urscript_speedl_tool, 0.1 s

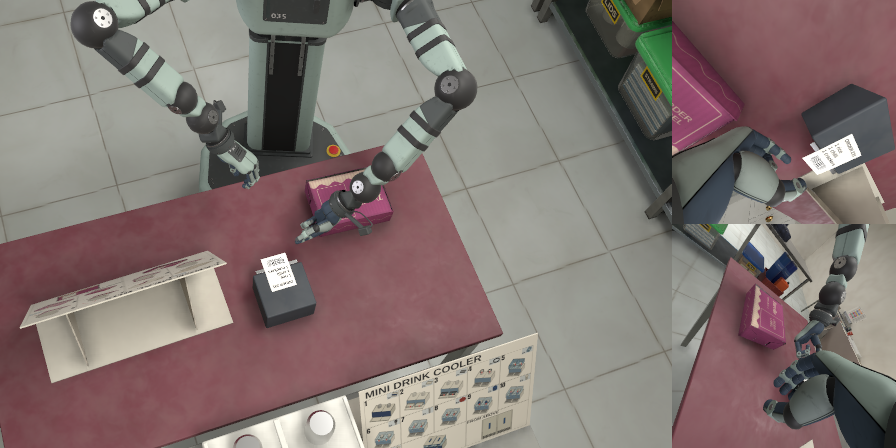R -34 1728 955, -3 100 -8, 93 0 -37, 17, tips 13 24 104, 18 54 105, 4 54 105, -11 56 103. L 106 1766 814, -82 17 -54, -1 -96 -28, 14, tips 13 -21 105, 13 -58 105, 5 -37 62, -8 -34 56. Base. Camera 1876, 10 90 44, 99 -11 0

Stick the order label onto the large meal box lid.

speedl(in_tool([0.000, 0.000, 0.000, 0.00, 0.00, 0.00]), a=5) # right
rq_move(202) # right
set_thumb([0.000, 0.000, 0.000]) # right
set_index([0.000, 0.000, 0.000]) # right
set_middle([0.000, 0.000, 0.000]) # right
set_ring([0.000, 0.000, 0.000]) # right
speedl(in_tool([-0.012, -0.008, 0.021, -0.20, 0.48, -0.63]), a=5) # left
rq_move(211) # left
set_thumb([0.000, 0.000, 0.000]) # left
set_index([0.000, 0.000, 0.000]) # left
set_middle([0.000, 0.000, 0.000]) # left
set_ring([0.000, 0.000, 0.000]) # left
set_base([0.000, 0.000, 0.00])
